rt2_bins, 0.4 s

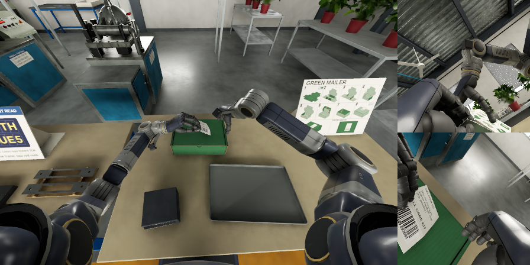R 542 -116 923, 2 1 -100, 96 27 2, 73, tips 15 3 125, 21 91 126, 4 91 125, -13 92 122, -27 89 109. L 506 6 933, 1 -93 -37, 0 37 -93, 0, tips 15 -40 124, 21 -52 126, 3 -51 125, -12 -49 121, -27 -49 109. Base. Head 0 50. Camera 112 1 1379, 64 0 -77, 0 -100 0

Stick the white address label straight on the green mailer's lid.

0 127 128 128 128 128 128 61 128 128 128 128 128 128 128 128 128 128 128 128 128 128 128 128 128 120 128 128 128 255 128 128 128 128 128 128 128 130 127 128 128 128 128 128 128 128 128 128 128 128
